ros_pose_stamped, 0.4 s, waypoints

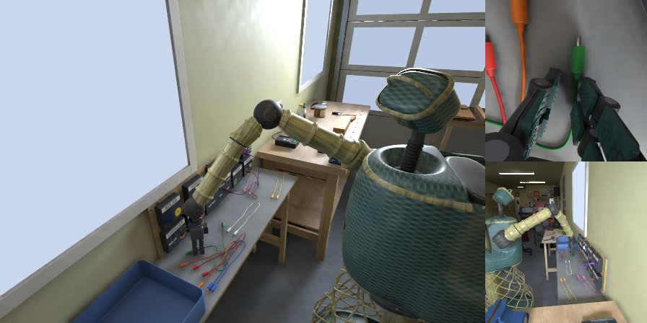R 791 75 23, 2 2 -100, 48 -88 -1, 24. Base. Camera 325 843 942, 27 -84 -48, -96 -29 -2
pose: {position: {x: 0.7907, y: 0.0755, z: 0.0226}, orientation: {x: -0.969, y: -0.246, z: -0.014, w: 0.008}}
gripper: {position: 0.0239}
base: {forward: 0.0000, left: 0.0000, turn_left: 0.000}

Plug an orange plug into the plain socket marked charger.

pose: {position: {x: 0.7941, y: 0.0836, z: 0.0613}, orientation: {x: -0.969, y: -0.246, z: -0.014, w: 0.008}}
gripper: {position: 0.0536}
